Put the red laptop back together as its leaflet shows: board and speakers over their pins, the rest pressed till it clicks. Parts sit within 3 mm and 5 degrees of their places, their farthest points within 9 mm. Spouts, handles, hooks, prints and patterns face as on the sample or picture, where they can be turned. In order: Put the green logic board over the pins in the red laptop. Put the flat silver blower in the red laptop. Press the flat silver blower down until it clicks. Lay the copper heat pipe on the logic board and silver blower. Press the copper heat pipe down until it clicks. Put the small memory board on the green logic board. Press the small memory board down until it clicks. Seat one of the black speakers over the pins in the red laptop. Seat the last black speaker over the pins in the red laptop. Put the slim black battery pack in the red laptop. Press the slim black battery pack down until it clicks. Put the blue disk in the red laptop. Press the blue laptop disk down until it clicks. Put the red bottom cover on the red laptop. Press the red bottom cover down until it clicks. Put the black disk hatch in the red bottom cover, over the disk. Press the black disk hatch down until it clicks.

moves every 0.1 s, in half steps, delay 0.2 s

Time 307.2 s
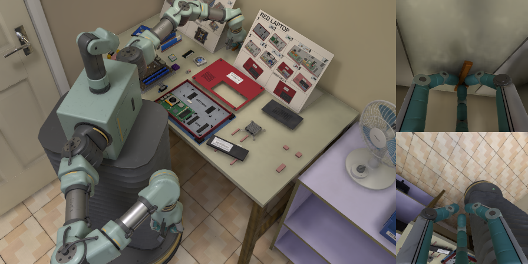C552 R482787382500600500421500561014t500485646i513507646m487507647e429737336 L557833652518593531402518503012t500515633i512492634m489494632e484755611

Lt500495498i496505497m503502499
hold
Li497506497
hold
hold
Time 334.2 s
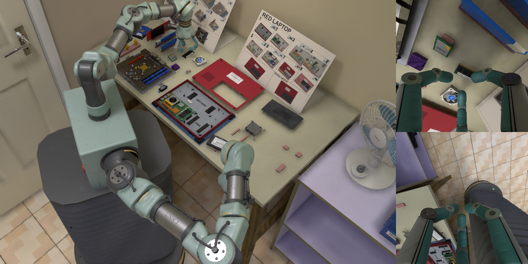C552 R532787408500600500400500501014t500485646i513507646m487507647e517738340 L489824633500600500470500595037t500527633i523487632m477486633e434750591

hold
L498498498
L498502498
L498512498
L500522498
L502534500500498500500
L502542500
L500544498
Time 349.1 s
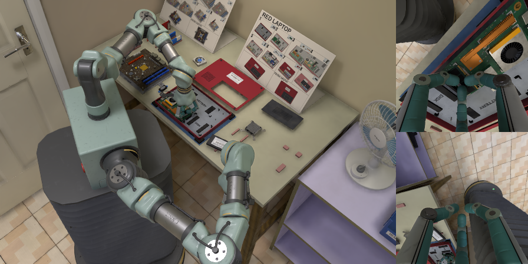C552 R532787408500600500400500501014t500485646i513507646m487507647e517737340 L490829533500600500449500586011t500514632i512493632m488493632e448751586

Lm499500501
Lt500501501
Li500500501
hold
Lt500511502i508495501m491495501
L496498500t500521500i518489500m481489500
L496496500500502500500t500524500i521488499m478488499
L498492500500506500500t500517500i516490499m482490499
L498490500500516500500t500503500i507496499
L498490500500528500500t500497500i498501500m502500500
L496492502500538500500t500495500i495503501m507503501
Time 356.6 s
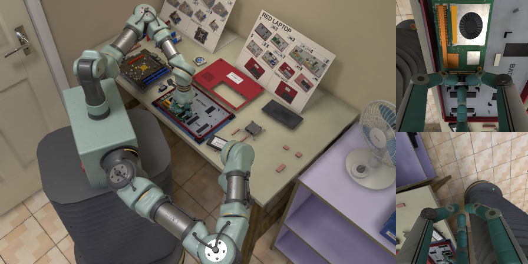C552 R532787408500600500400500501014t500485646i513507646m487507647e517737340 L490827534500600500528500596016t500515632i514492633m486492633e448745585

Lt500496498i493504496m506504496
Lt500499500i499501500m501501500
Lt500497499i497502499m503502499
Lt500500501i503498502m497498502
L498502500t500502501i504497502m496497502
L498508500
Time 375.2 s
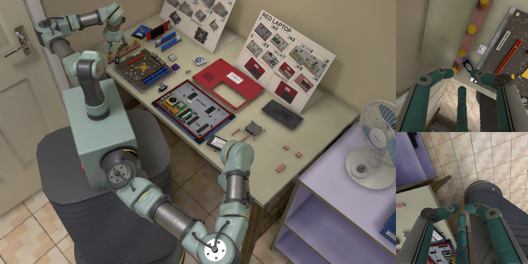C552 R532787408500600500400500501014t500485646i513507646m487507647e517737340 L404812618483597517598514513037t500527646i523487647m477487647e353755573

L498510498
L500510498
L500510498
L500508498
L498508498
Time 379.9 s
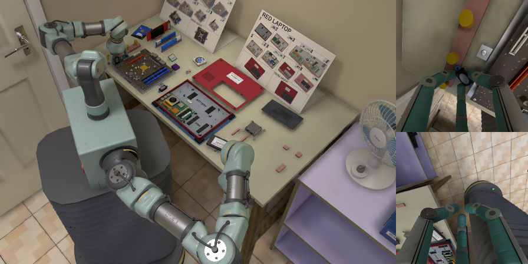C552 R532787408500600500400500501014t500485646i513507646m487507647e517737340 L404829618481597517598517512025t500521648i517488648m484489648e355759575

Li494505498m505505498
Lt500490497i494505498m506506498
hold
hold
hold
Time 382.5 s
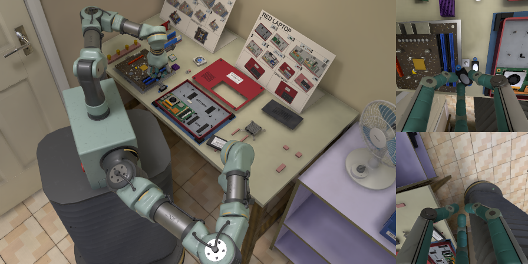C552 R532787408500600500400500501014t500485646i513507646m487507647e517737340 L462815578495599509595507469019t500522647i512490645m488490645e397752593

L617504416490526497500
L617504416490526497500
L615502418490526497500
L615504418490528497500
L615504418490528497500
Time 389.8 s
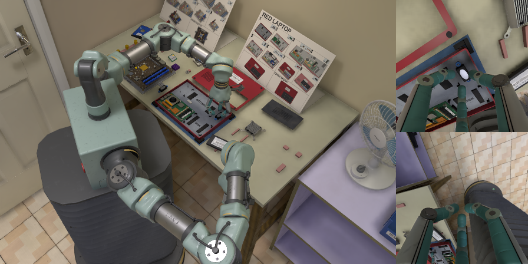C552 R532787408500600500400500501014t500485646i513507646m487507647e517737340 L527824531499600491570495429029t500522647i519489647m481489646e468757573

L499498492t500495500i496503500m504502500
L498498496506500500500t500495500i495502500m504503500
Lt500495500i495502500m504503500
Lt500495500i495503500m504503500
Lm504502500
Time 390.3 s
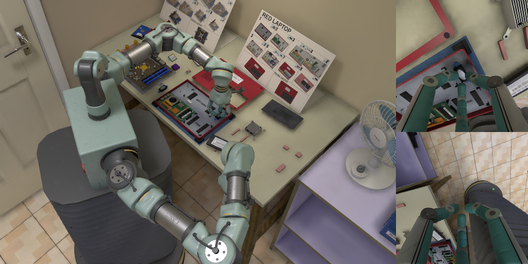C552 R532787408500600500400500501014t500485646i513507646m487507647e517737340 L528823530500600500570500428015t500515647i513492647m486492646e471755571

Lt500496498i495503497m505503498
Lt500499500i499500500m502501500
L498500500t500502500i502499500m499499500
L498506500t500503501
L498512500
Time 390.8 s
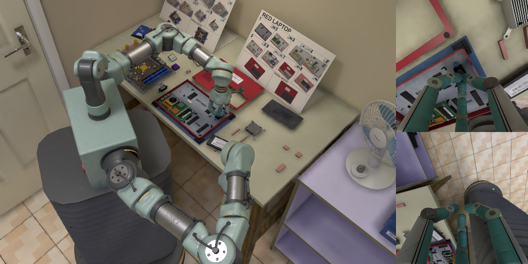C552 R532787408500600500400500501014t500485646i513507646m487507647e517737340 L528823530500600500570500428002t500509646i507496646m492495646e471755571

L498518500
L498516500
L498516500
Li501499501m499500501
L496512500
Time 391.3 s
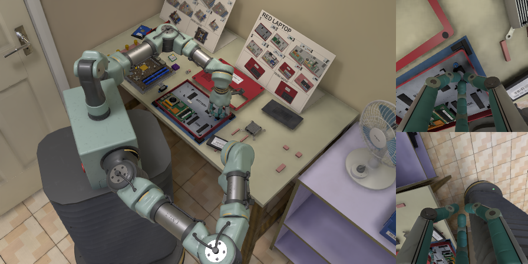C552 R532787408500600500400500501014t500485646i513507646m487507647e517737340 L528826530500600500570500428007t500512647i509494646m490494646e471757571

L496508500i502499502
L496500500m498500502
L496494500
L496490500i503499502
L496488500i503499502m497499502
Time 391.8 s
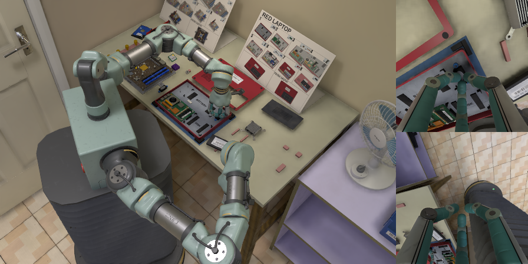C552 R532787408500600500400500501014t500485646i513507646m487507647e517737340 L528826530500600500570500428006t500512647i509494646m491494646e471757571

hold
Li499500500m500499500
Li499501499m501500499
hold
hold
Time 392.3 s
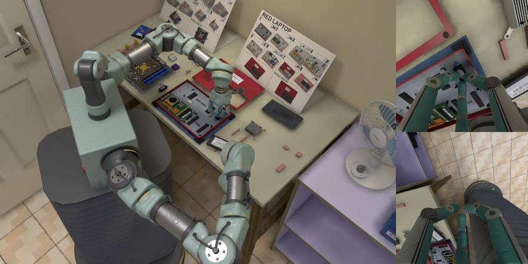C552 R532787408500600500400500501014t500485646i513507646m487507647e517737340 L528824530500600500570500428009t500512647i512493648m488494648e471756571

L498492500t500508500i506496500m494496500
L494484502t500514500i512493500m488493500
L481472513502496500500
L462464527502492500500
L439468542502478500500
L421476551502466498500
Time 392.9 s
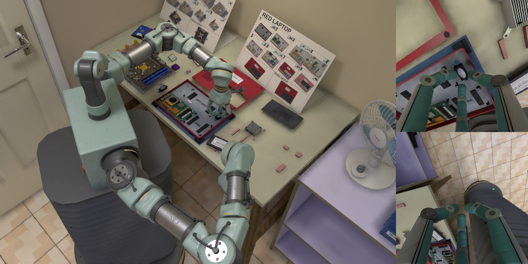C552 R532787408500600500400500501014t500485646i513507646m487507647e517737340 L527822530500600500570500428029t500524647i519489647m481489647e471755571

L412488558502456500500
L408494560502452500500
L408498562502450502500
L408500560504450500500
L408500562504450500500
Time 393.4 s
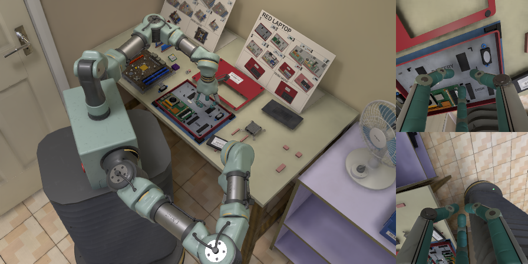C552 R532787408500600500400500501014t500485646i513507646m487507647e517737340 L512818540500600502584501446035t500526647i522487647m478487647e456752582

L408500560504452502500
L408498562502452502500
L410498560502452502500
L408500560502450502500
L410500560504450502500
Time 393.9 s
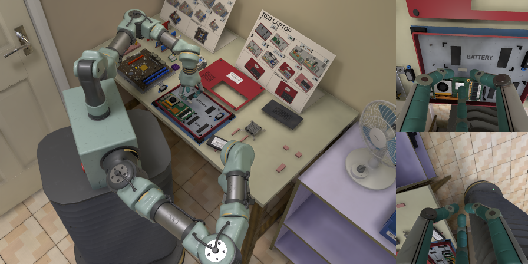C552 R532787408500600500400500501014t500485646i513507646m487507647e517737340 L494819553499600504598502479035t500526647i522487647m478487647e436754590

L410500560504452502500
L412500558502454502500
L419500554502460502500
L429500547502468502500
L450498533502480502500
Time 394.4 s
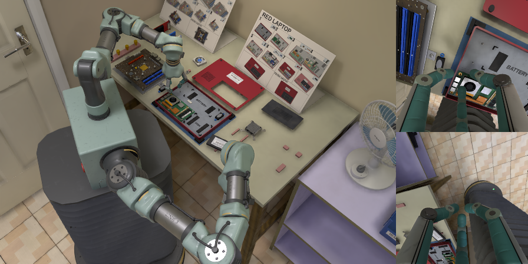C552 R532787408500600500400500501014t500485646i513507646m487507647e517737340 L475819566497600505599503514035t500526647i522487647m478487647e414754594

L469498520
hold
L494498502
hold
hold
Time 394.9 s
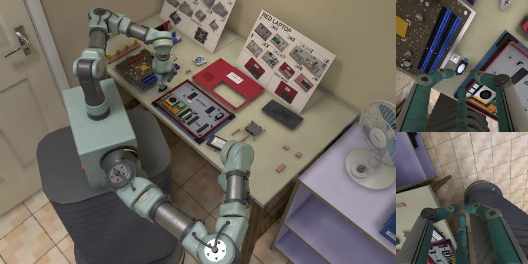C552 R532787408500600500400500501014t500485646i513507646m487507647e517737340 L465819573495600505596503529035t500526647i522487647m478487647e402754593

L498496498
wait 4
L500498498
L500498496
hold
hold
hold
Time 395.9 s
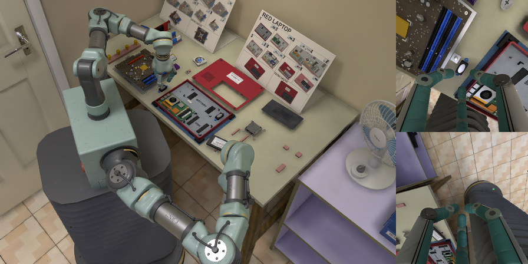C552 R532787408500600500400500501014t500485646i513507646m487507647e517737340 L465819573495600505596503529035t500526647i522487647m478487647e402754593

L500500498
L500504498
L500512498
L498524498
L498536498
L498544498
L498542498
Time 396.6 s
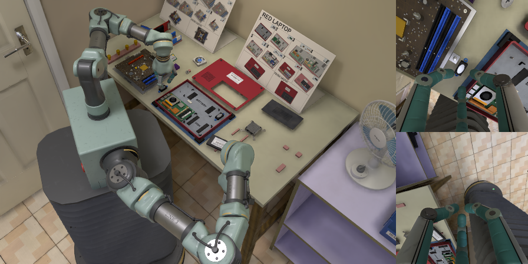C552 R532787408500600500400500501014t500485646i513507646m487507647e517737340 L465821572495600505596503529035t500526647i522487647m478487647e402755593

L498538498
L498526498
L498514498
hold
L498500498
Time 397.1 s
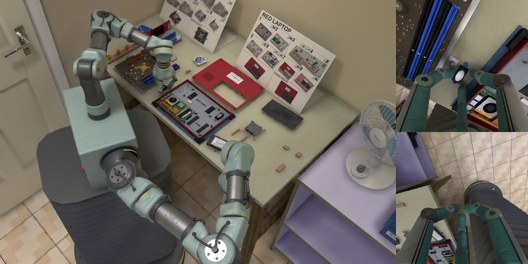C552 R532787408500600500400500501014t500485646i513507646m487507647e517737340 L465830572495600505596504529035t500526647i522487647m478487647e403757593

hold
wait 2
L498500500t500491500i492504500m508505500
Lt500487500i489505500m511506500
L498500502t500488500i489506500m511506500
Lt500499499i497501499m502501499
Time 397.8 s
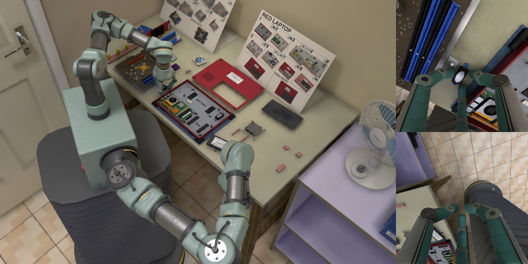C552 R532787408500600500400500501014t500485646i513507646m487507647e517737340 L465830572495600506596503529029t500521647i521488647m481489647e403758593

Lt500498497i493504496m506503496
Lt500494496i489506494m511504493
Li488507494m512504494
hold
Lm509501496
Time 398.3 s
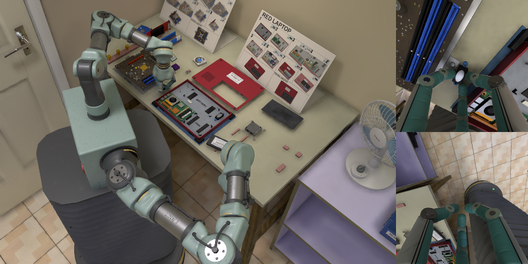C552 R532787408500600500400500501014t500485646i513507646m487507647e517737340 L465830573494600506596504529021t500515646i520489647m484493646e403758593

hold
Lm510500496
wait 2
L498496498
L498490498t500497499m510499497
L500472498
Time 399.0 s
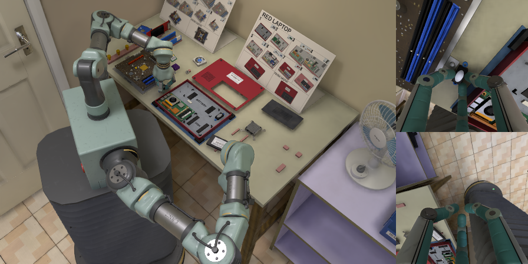C552 R532787408500600500400500501014t500485646i513507646m487507647e517737340 L465830573495600506596504529020t500514645i520489647m485493646e403758593

L504454498
L520440497500502500500t500498499i492504497m505504497
L538438493500504502500t500497498i490504496m505505497
R498498498 L561452490502510504500e576482503
L577472487504514506500e596486502
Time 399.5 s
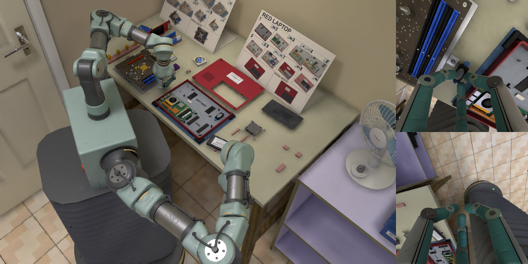C552 R532787408500600500400500501014t500485646i513507646m487507647e517737340 L466825572495600505596503529016t500513645i518491646m488492645e403756593

L585490484506518506500e608486497
L585502484506518506500m506502497e604494491
L575508485506514504500
L561514488504510502500
L538516491
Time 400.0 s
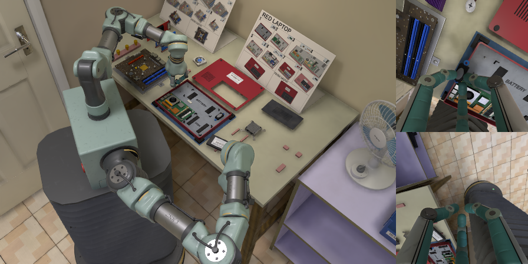C552 R532787408500600500400500501014t500485646i513507646m487507647e517737340 L481819570492599508598506520014t500512644i518491646m488495645e421753593

L520514497
hold
L500502500
hold
hold
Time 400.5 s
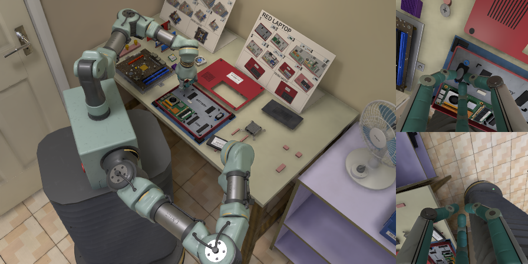C552 R532787408500600500400500501014t500485646i513507646m487507647e517737340 L489822569491599511599507516014t500512644i518491646m488495645e431754591

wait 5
L498498498502500502500
L500500498507500508500
L502506496511500515500
L504510494518498525500
L501512492522498531500
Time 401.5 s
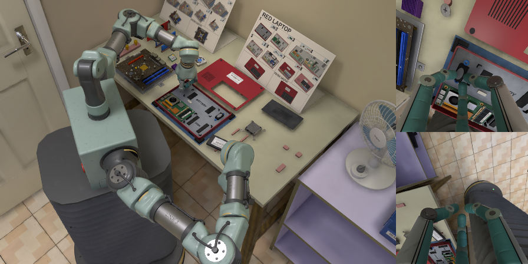C552 R532787408500600500400500501014t500485646i513507646m487507647e517737340 L489823569489599512598509516014t500512644i518491646m488495645e432754591

L501512492524498530500
L502508494520498525500
L500504496513498515500
hold
L498500500502500504500
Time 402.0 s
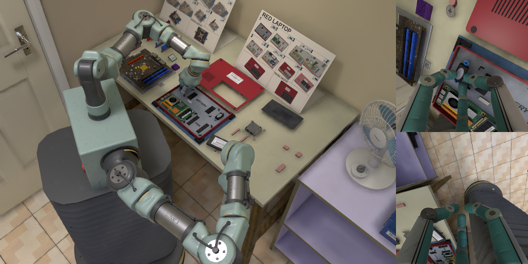C552 R532787408500600500400500501014t500485646i513507646m487507647e517737340 L490825568471592526595525520014t500512644i518491646m488495645e447752587

L498498500
hold
hold
hold
L498502500
L498506500
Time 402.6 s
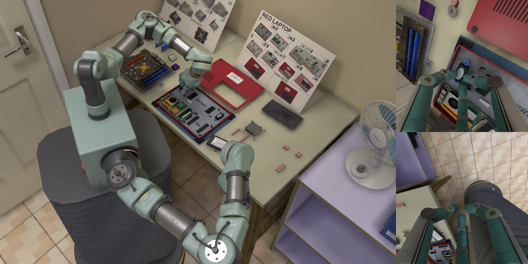C552 R532787408500600500400500501014t500485646i513507646m487507647e517737340 L490825568468591527594527520014t500512644i518491646m488495645e450752585

L498508500
L498508500
hold
hold
L498500500
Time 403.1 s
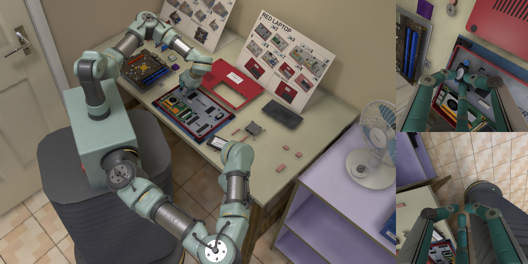C552 R532787408500600500400500501014t500485646i513507646m487507647e517737340 L490827568468591527594527520014t500512644i518491646m488495645e450753585

Lt500501500i493502497m503500499
hold
hold
Lt500499500
hold
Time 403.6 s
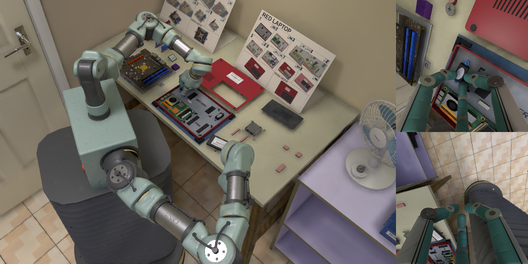C552 R532787408500600500400500501014t500485646i513507646m487507647e517737340 L490827568468591527594527520014t500513644i517491646m488495645e450753585

hold
hold
hold
L496498502
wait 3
Lt500501500i495503498m502500499
Lt500504501i498501499m499497500
Lt500508502i501499500m494495502
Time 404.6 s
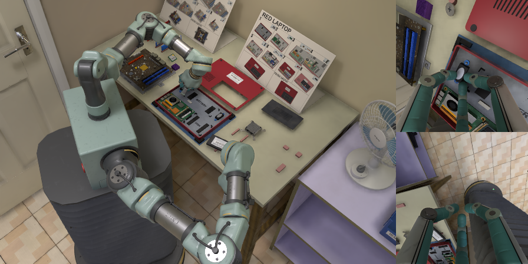C552 R532787408500600500400500501014t500485646i513507646m487507647e517737340 L490827568468591527594527520014t500513644i517490646m488495645e449753585

Lt500509502i503498501m493494502
Lt500508502m493494502
L498500500t500507502m497497501
L498500500t500507502m499499500
L500498500t500507502
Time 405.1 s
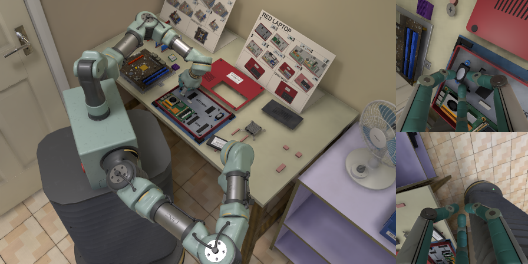C552 R532787408500600500400500501014t500485646i513507646m487507647e517737340 L489827568468591527594527520026t500519645i519489647m481489647e449753585

L500492500t500508502
L498484500
L498480500498500500500t500506502
L496480500t500500501
Lt500496500
Lt500495499
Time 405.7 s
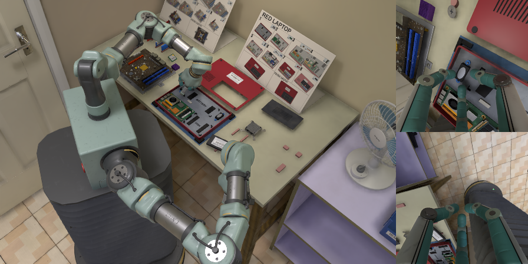C552 R532787408500600500400500501014t500485646i513507646m487507647e517737340 L490825568468591527594527520032t500527647i520489647m481488646e449752585

hold
hold
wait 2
L498496500500500498500t500494500i495503500m504502500
L498496500498500496500
L496496502493500490500t500494500i495503500m504503500
